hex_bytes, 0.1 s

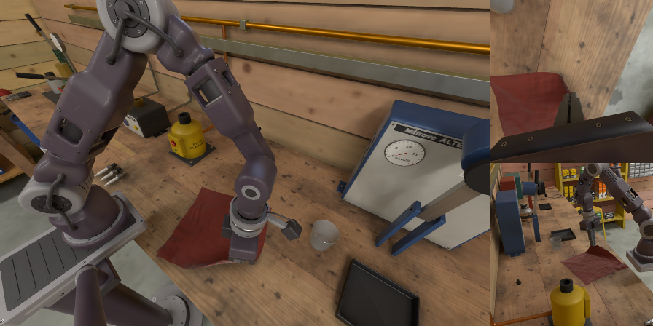R -12 460 166, -11 99 -5, -11 -6 -99, 2. Camera 531, 0 69 73, 100 0 0

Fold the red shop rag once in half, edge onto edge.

8237887DB7D97C98DBF93
